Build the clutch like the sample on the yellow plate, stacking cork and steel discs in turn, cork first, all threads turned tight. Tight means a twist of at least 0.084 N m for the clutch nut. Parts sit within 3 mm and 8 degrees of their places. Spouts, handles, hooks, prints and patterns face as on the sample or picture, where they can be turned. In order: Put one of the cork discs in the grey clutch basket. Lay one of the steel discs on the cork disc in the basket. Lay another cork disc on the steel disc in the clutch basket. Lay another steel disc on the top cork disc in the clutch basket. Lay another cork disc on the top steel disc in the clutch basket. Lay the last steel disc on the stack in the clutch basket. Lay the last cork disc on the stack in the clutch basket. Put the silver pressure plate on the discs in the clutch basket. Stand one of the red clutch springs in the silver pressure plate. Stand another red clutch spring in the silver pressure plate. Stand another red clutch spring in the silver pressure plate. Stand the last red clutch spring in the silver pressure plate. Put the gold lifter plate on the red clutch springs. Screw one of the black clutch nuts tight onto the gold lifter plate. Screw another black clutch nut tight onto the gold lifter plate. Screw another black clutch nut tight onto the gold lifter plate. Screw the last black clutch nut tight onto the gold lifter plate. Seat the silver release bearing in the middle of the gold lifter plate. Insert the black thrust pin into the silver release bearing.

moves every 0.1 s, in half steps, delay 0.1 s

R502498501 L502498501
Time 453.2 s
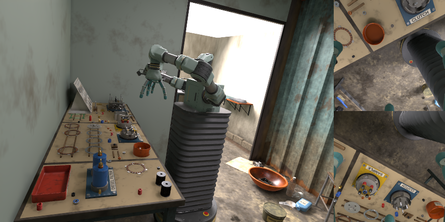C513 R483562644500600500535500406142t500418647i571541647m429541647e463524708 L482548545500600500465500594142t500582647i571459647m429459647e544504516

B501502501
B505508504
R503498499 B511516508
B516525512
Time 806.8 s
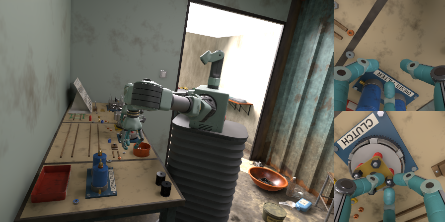C513 R446610572500600500438500421020t500481647i515509647m485509647e494559622 L466602482500600500600500497037t500527647i523487647m477487647e486526416

R503496502500374500500t500502500
R503498502500362500500t500501500
R503496502500356500500e497474501
R503496502500354500500
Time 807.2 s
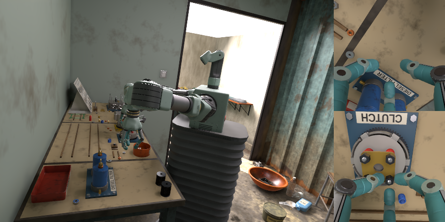C513 R446610572500600500503500400019t500483647i515509647m485509646e494553623 L466602482500600500600500497037t500527647i523487647m477487647e486526416

R502496501500354500500
R503498499500354500500
R502496501500354500500
R504498500500354500500
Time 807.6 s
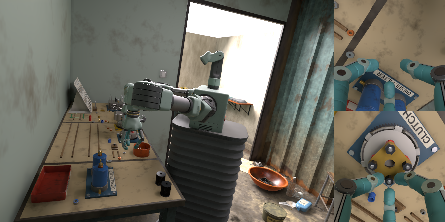C513 R446610572500600500573500431019t500483647i515509647m485509646e494549623 L466602482500600500600500497037t500527647i523487647m477487647e486527416

R503496502500354500500
R503498502500354500500
R503498502500354500500
R503498502500354500500
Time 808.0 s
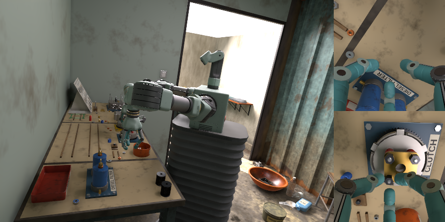C513 R446609572500600500600500493019t500483647i515509647m485509646e494545623 L466602482500600500600500497037t500527647i523487647m477487647e486527416

R502496501500354500500
R502496501500354500500
R502496501500354500500
R503498502500354500500
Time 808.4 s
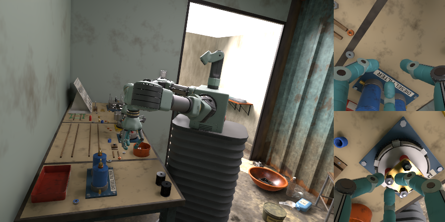C513 R446609572500600500569500572019t500483647i515509647m485509646e494539622 L466602482500600500600500497037t500527647i523487647m477487647e486527416

R503498502500354500500e500488496
R503498502500354500500
R504498500500354500500
R502496501500354500500
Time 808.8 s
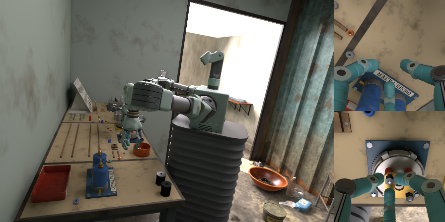C513 R446610572500600500508500600019t500483647i515509647m485509646e494537622 L466602482500600500600500497037t500527647i523487647m477487647e486527416

R504496500500354500500
R503498502500354500500
R503498502500358500500
R503500502500380500500
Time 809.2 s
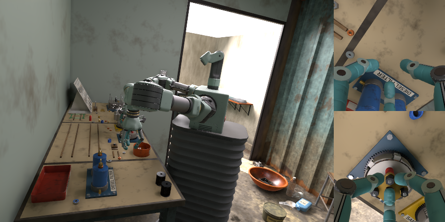C513 R446609572500600500436500576019t500483647i515509647m485509646e494534621 L466602482500600500600500497037t500527647i523487647m477487647e486527416

R502502501500410500500
R502502501500442500500
R502502501500466500500t500505500i497498500m503498500
Rt500506500i496497500m504498500
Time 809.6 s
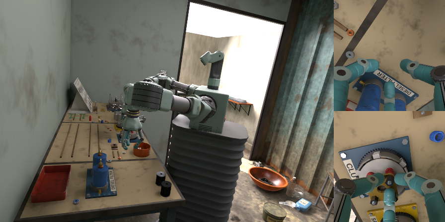C513 R446610572500600500407500536017t500484647i515509647m485509646e494533621 L466602482500600500600500497037t500527647i523487647m477487647e486527416

Rt500506500m504498500
Rt500506500i496497500m504497500
Rt500500499i495498500m504497500
Rt500505498i495497498m504497498
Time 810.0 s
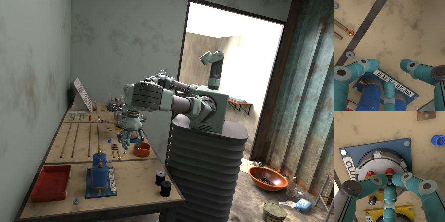C513 R446610572500600500406500533009t500488648i511506647m489507647e494533621 L466602482500600500600500497037t500527647i523487647m477487647e486527416

Rt500513493i486492491m514492491
R503500502t500521488i477487482m522487483
Rt500515492i484491489m515491490
R503502502500502500500t500509495i487493491m513493491
R503502502498512499500t500510494i486492490m514492490
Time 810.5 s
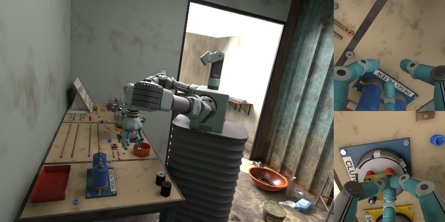C513 R446610572500600500406499533000t500494645i507504645m492504645e494533621 L466602482500600500600500497037t500527647i523487647m477487647e486527416

R503502502498528499500t500511494i485492490m515492490
R503502502498562499500t500512493i484491489m516491489
R503502502500596500500i483491488m517491488
R504502500500622500500t500513492i482490487m518490487
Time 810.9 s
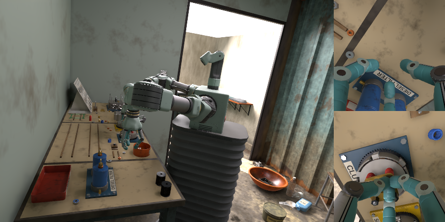C513 R446610572500600500413500549000t500494645i507504645m492504645e494533621 L466602482500600500600500497037t500527647i523487647m477487647e486527416

R504502500500634500500t500514491i481490486m519489486e498526503
R504502500500640500500t500515491i480489485m520489485
R504502500500642500500
R504502500500642500500t500516489i479488483m521488483
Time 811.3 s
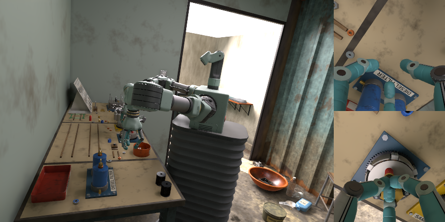C513 R446610572500600500474500597000t500494645i507504645m492504645e494536622 L466602482500600500600500497037t500527647i523487647m477487647e486527416

R503502502500642500500t500517489i478487482m522487482
R503502502500642500500
R504502500498642499500
R504502500500642500500
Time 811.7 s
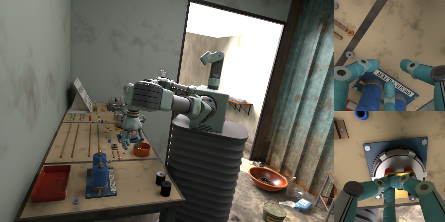C513 R446610572500600500547500588000t500494645i507504645m492504645e494539622 L466602482500600500600500497037t500527647i523487647m477487647e486527416

R504502500499642502500
R504502500500642500500
R504502500500642500500e499536502
R504502500498642499500
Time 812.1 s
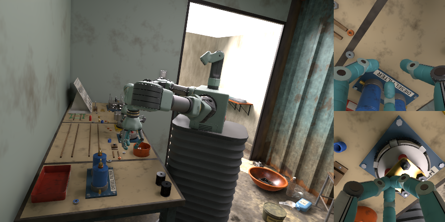C513 R446610572500600500594500533000t500494645i507504645m492504645e494542623 L466602482500600500600500497037t500527647i523487647m477487647e486527416

R504502500498642499500
R504502500500642500500
R504502500500642500500
R504502500500642500500
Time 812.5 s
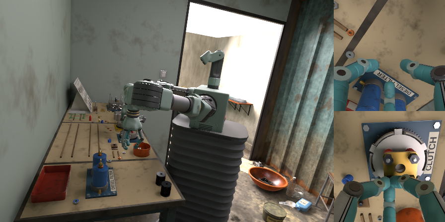C513 R446610572500600500591500460000t500494645i507504645m492504645e494547623 L466602482500600500600500497037t500527647i523487647m477487647e486526416

R504502500500638500500
R502502501500614500500
R502502501500586500500
R503502502500562500500
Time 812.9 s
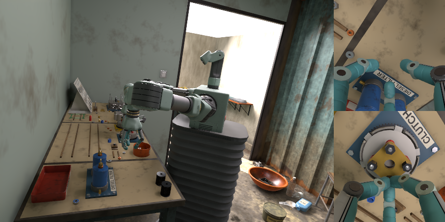C513 R446610572500600500553500415000t500494645i507504645m492504645e494550623 L466602482500600500600500497037t500527647i523487647m477487647e486526416

R503502502499550502500
R503502502500544500500
R503502502500544500500
R503502502500544500500
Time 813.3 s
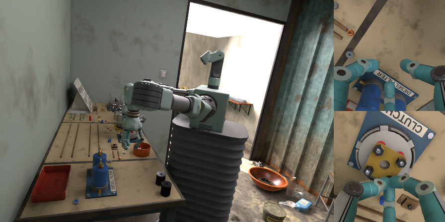C513 R446610572500600500525500403000t500494645i507504645m492504645e494552623 L466602482500600500600500497037t500527647i523487647m477487647e486526416

R503502502500544500500
R503502502500544500500
R503502502498544499500
R503502502498544499500
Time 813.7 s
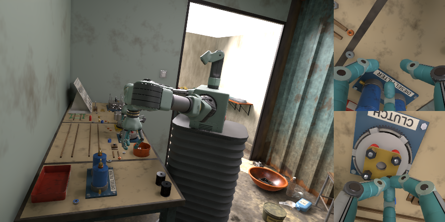C513 R446610572500600500503500400000t500494645i507504645m492504645e494553623 L466602481500600500600500497037t500527647i523487647m477487647e486526416

R503502502500544500500
R503502502500544500500
R503502502500542500500
R503502502500536500500
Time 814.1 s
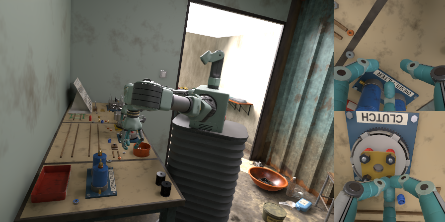C513 R446610572500600500483500401000t500494645i507504645m492504645e494555623 L466602482500600500600500497037t500527647i523487647m477487647e486526416

R503502502500528500500
R503502502500522500500
R503502502500518500500
R503502502500516500500
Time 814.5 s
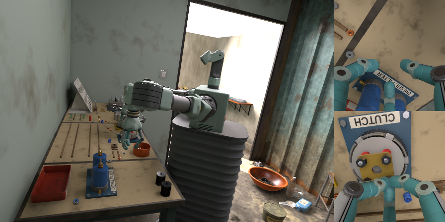C513 R446610572500600500468500405000t500494645i508504645m493505645e494556623 L466602482500600500600500497037t500527647i523487647m477487647e486526416

R503502502500516500500
R503502502500516500500
R503498502500496500500
hold
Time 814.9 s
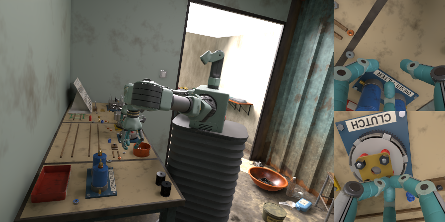C513 R446610572500600500462500408000t500494645i508504645m493505645e494556623 L466602482500600500600500497037t500527647i523487647m477487647e486526416

hold
hold
hold
Rt500515490i479488484m521488484 L497492498500498500500
Rt500505495i489494492m511494492 L489486496500494500500
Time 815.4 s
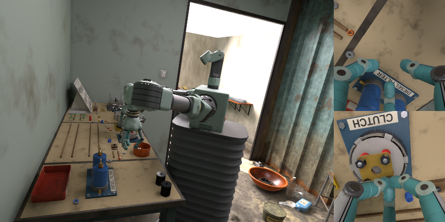C513 R446610572500600500466500406000t500494645i507504645m492504645e494556623 L466602482500600500600500497037t500527647i523487647m477487647e486526416

Rt500492500i503502499m497502499 L473474487500486500500
R503496502t500487502i509506502m491505502 L457464478500478500500
R503486502t500485504i511507503m490506503 L441450466500468500500
R503474502t500491502i508505502 L428442457500460500500
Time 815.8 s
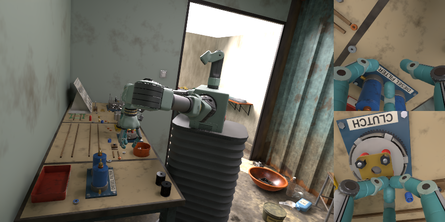C513 R446610572500600500466500406012t500485645i512507645m488507645e494556623 L461599479501600500600499504037t500527647i523487647m477487647e488525415

R505452503t500489501i511506501m490506501 L422436446499456502500
R511434509t500487500i512507500m488507500 L421436441499452502500e507496495
R529424526500502500500 L426436437499452502500
R552426546 L432440433500450500500
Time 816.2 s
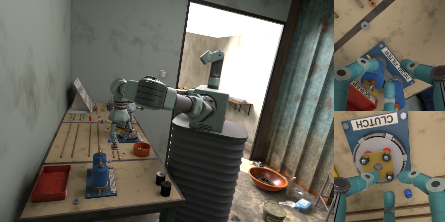C513 R447603572500600500466500406041t500470647i525514647m476514647e495550625 L449589471500600500596500527037t500527647i523487647m477487647e490524413

R578440570500504500500 L439446430500450500500
R595456587500504500500 L445450427500450500500
R607474596500506500500 L451456424497450501500
R609488599 L456462420497450501500
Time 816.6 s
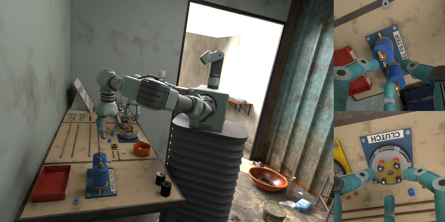C513 R458594582499600500464500407050t500467647i528516647m472516647e503546639 L439582460501600501585499552037t500527647i523487647m477487647e492523412

R612498599498506499500 L463470416497450501500
R611504600 L467478412500450500500
R611510600500506500500 L474488409499450502500e509516489
R611514600 L482498407500450500500e511524485
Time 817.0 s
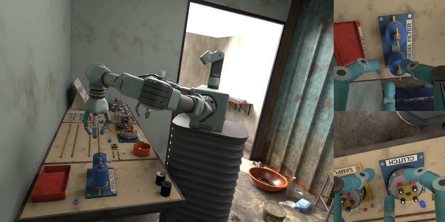C513 R474594598499600499462499408050t500467647i528516647m472516647e518548656 L432577447500600501568499573037t500527647i523487647m477487647e494524410

R611518600501506498500 L488516403497450501500
R610520598 L495532400498452499500
R607522598501506498500 L501556402497452501500
R607524596 L506578404499456502500
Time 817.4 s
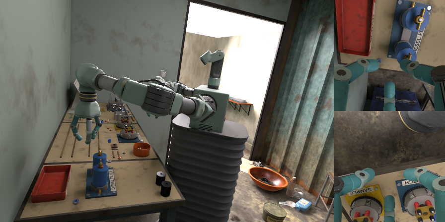C513 R491597613499600500459500409050t500467647i528516647m472516647e538550668 L430580431501600500547499588037t500527647i523487647m477487647e497529407

R597522588500504500500 L509602415499460502500
R584520575500504500500 L511618428500468500500
R564516557 L510630446500476500500
R544512539 L508634461500484500500
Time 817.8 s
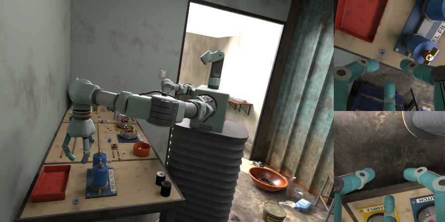C513 R505601627499600500457499410050t500467647i528516647m472516647e558551675 L431596418500600500527499596037t500527647i523487647m477487647e500537403

R527506522 L507626476499490502500
L506610485499494502500
L504582493499496502500
L504554498
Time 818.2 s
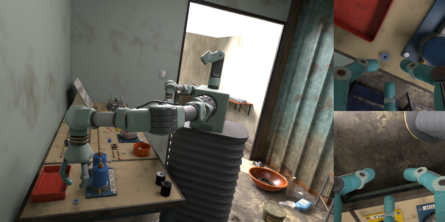C513 R509602630499600500456500410050t500467647i528516647m472516647e563551676 L432616414500600500521500598037t500527647i523487647m477487647e500542403

L503528502
hold
L503502502
hold
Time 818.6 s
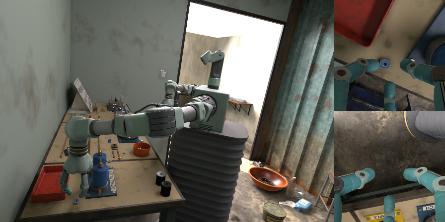C513 R510602630500600500456500410050t500467647i528516647m472516647e563551676 L432621414500600500521500598037t500527647i523487647m477487647e499543404

hold
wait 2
L502498501500496500500
L500500500500490500500
L500506500500480500500
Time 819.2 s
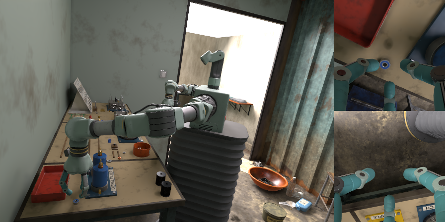C513 R510602630500600500456500410050t500467647i528516647m472516647e563551676 L432622414500600500520500598037t500527647i523487647m477487647e499543404

L498510499500470500500
L499514497500460500500
L499516497500456500500
L501522498500460500500
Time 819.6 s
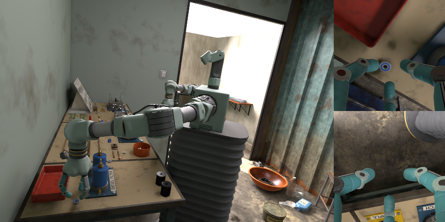C513 R510602630500600500456500410050t500467647i528516647m472516647e563551676 L431624414500600500501500600037t500527647i523487647m477487647e498544404

L503528499500468500500
L502530501499480502500
L502526501
L502516501
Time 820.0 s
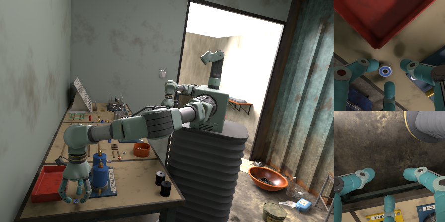C513 R510602630500600500456500410050t500467647i528516647m472516647e563551676 L431629413500600500487500599037t500527647i523487647m477487647e497545405

L502508501500498500500
hold
Lt500496500i495503499m504502500
Lt500495500
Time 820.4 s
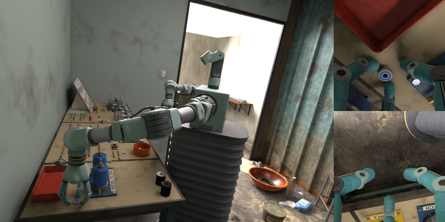C513 R510602630500600500456500410050t500467647i528516647m472516647e563551676 L431630413500600500486500599035t500526647i522487647m477487647e497546405

Lt500495500i495503500m504502500
Lt500495500i496503500m504502500
Lt500495500i496503500m504502500
Lt500495500i495503500m504502500
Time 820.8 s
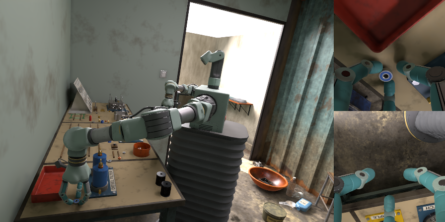C513 R510602630500600500456500410050t500467647i528516647m472516647e563551676 L431630413500600500486500599023t500519647i517490647m482490647e497546405

Lt500495500i499500500m501500500
Lt500495500
Lt500495500i500499499m500500499
Lt500495500
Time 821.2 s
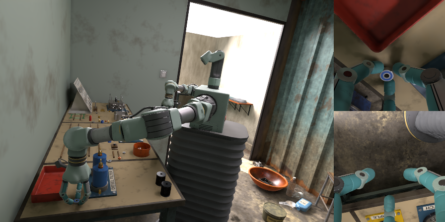C513 R510602630500600500456500410050t500467647i528516647m472516647e563551676 L431630413500600500486500599019t500513647i516491647m482490647e497546405

Lt500495500
Lt500499499i497502499m504502499
Lt500497497i492505496m508504496
Lt500494496i488508494m513507494
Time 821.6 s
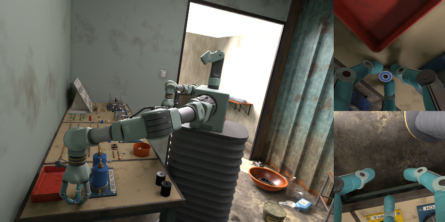C513 R510602630500600500456500410050t500467647i528516647m472516647e563551676 L431630413500600500486500599017t500511646i516491646m483490646e497546405

Lt500493496i488506494
Li489505495m512505495
Li489503495
hold
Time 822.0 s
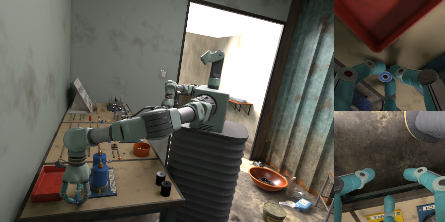C513 R510602630500600500456500410050t500467647i528516647m472516647e563551676 L431630413500600500486500599013t500509645i515493646m483492646e497546405

Lt500496498
Li489503495m512504495
hold
L502494501i488502495m513503495
L502486501
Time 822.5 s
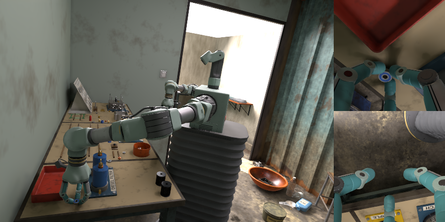C513 R510602630500600500456500410050t500467647i528516647m472516647e563551676 L431630413500600500486500599013t500509645i515493646m483492646e497546405

L502474501
L502450501
L500428504t500497499
L495404518
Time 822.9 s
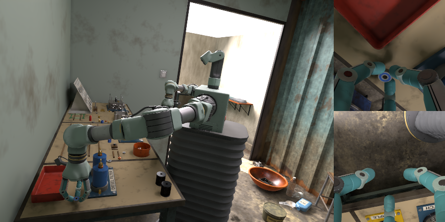C513 R510602630500600500456500410050t500467647i528516647m472516647e563551676 L431625413500600500486500599013t500508645i514492646m483491646e498544404

L487392539
L476390567500498500500
L467398590
L461410609500496500500
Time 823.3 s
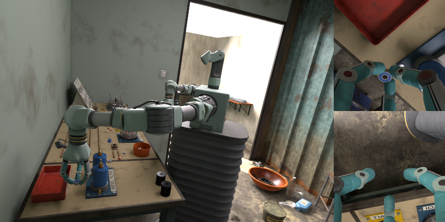C513 R510602630500600500456500410050t500467647i528516647m472516647e563551676 L428611419500600500485500599013t500508645i514492646m483491646e498541405

L458422621i488502495
L459434628500496500500
L463442633500496500500t500498499m514503494
L465448637500496500500e430460575
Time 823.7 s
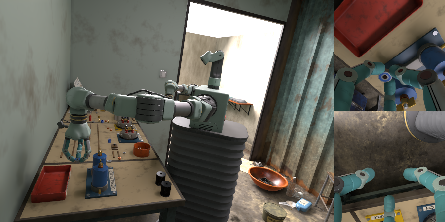C513 R510602630500600500456500410050t500467647i528516647m472516647e563551676 L421598440500600500483500599013t500508645i514492646m483491646e486534414

L469454639500496500500
L474458642500496500500
L478462644500494500500
L486468646m514503494
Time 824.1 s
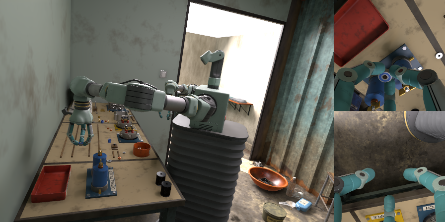C513 R510602630500600500456500410050t500467647i528516647m472516647e563551676 L416592459500600500481500598013t500508645i514492646m483491646e479530423

L490470646502494501500
L496474648
L502476646502496501500
L508480647500496500500t500499500
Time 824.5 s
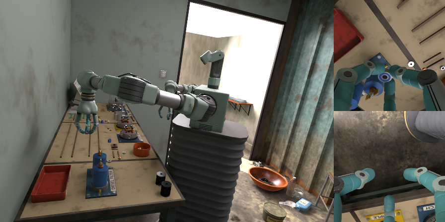C513 R510602631500600500456500410050t500467647i528516647m472516647e563551676 L414588485500600500478500598013t500508645i514492646m483491646e468526439

L512482648500496500500i487502495
L520486647500494500500
L525490646m514502494
L532494645502494501500
